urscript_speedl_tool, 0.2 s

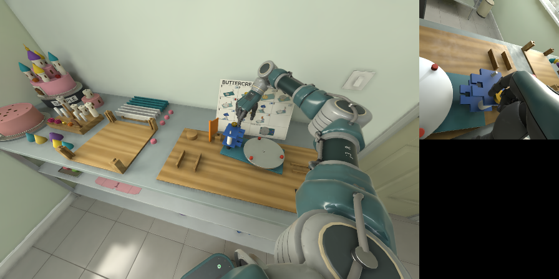R 167 419 523, 0 100 0, -82 0 -58, 49, tips 15 2 124, 16 88 126, 6 43 74, -10 40 66, -21 39 60. Base. Head -29 46. Camera 561, 0 72 69, 100 0 0

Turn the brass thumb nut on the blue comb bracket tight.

speedl(in_tool([-0.066, 0.054, 0.002, 0.00, 0.01, 0.00]), a=5)
rq_move(121)
set_thumb([0.000, 0.000, 0.000])
set_index([-0.003, 0.018, 0.000])
set_middle([0.000, 0.000, 0.000])
set_ring([0.000, 0.000, 0.000])
set_little([0.000, 0.000, 0.000])
set_base([-0.001, 0.000, 0.00])
set_head([0.00, 0.00])
